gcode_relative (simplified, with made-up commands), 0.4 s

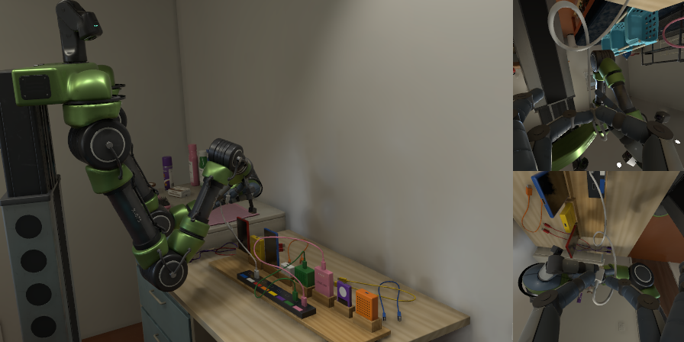R 433 67 293, -14 60 -79, -90 -41 -16, 56, tips 0 -13 144, 12 104 128, -12 16 146. L 427 81 270, -71 -70 -11, 67 -71 23, 35, tips 0 5 127, 12 -80 140, -12 -13 133. Base. Camera 161 -1550 748, 21 95 -23, 97 -23 -5

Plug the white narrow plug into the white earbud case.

T1 G91 G1 X1.4 Y-2.7 Z4.4 A0.2 B-0.1 C0.1 S60.7
T2 G91 G1 X0.0 Y0.0 Z0.0 A0.0 B0.0 C0.0 S21.3
T2 M100 (index) 0.0 -1.2 -0.6
